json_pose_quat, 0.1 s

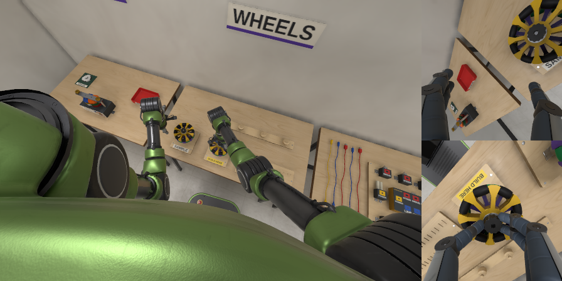R 471 66 136, 6 5 -100, 66 74 8, 22, tips 0 -20 145, 12 19 146, -12 19 146. L 489 405 217, 51 23 -83, -75 -34 -56, 126, tips 0 75 145, 12 -74 147, -12 -74 147. Base. Camera 92 19 1034, 39 11 -92, 27 -96 0
{"right": {"position": [0.471, 0.066, 0.136], "rotation": [0.017, 0.356, 0.934, 0.035], "gripper": 0.022, "thumb": [0.000, -0.020, 0.145], "index": [0.012, 0.019, 0.146], "middle": [-0.012, 0.019, 0.146]}, "left": {"position": [0.489, 0.405, 0.217], "rotation": [0.246, -0.803, 0.519, -0.159], "gripper": 0.126, "thumb": [0.000, 0.075, 0.145], "index": [0.012, -0.074, 0.147], "middle": [-0.012, -0.074, 0.147]}, "base": [0.000, 0.000, 0.000]}

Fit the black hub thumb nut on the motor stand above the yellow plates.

{"right": {"position": [0.469, 0.067, 0.135], "rotation": [0.024, 0.627, 0.778, 0.031], "gripper": 0.007, "thumb": [0.000, -0.011, 0.142], "index": [0.012, 0.011, 0.144], "middle": [-0.012, 0.011, 0.144]}, "left": {"rotation": [0.247, -0.803, 0.519, -0.160]}}
